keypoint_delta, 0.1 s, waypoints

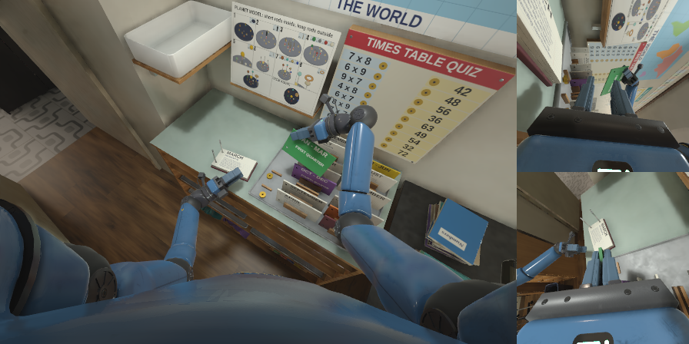R 133 577 511, -76 60 25, 53 35 77, 8. L -80 724 441, 83 -22 52, -10 -96 -25, 32. Base. Camera 821, 0 85 53, 100 0 0

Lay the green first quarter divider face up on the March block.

R452496465482467497470469483 L536472521497446401519426435 B500500500
